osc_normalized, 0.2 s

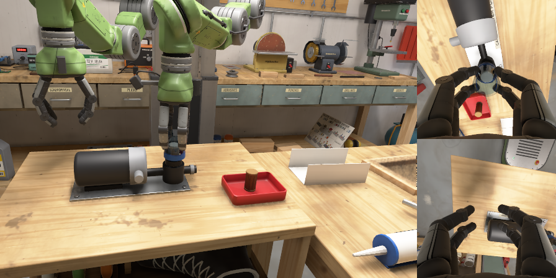R 449 -366 128, 0 0 -100, -18 98 0, 41, tips 18 -29 147, 18 29 147, -18 29 146, -18 -29 147. L 540 -144 99, 0 0 -100, -97 26 0, 24, tips 18 20 145, 18 -20 145, -18 -20 145, -18 20 145. Base. Camera 1134 -247 348, -89 27 -37, 26 96 6

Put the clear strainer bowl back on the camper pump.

[0.000, 0.000, 0.000, 0.000, 0.000, 0.000, 0.34, 0.000, 0.000, 0.000, 0.000, 0.000, 0.000, 0.000, 0.000, 0.000, 0.000, 0.000, 0.000, 0.000, -0.003, 0.000, 0.000, 0.000, 0.000, 0.86, 0.000, 0.000, 0.000, 0.000, 0.000, 0.000, 0.000, 0.000, 0.000, 0.000, 0.000, 0.000, 0.000, 0.000, 0.000]
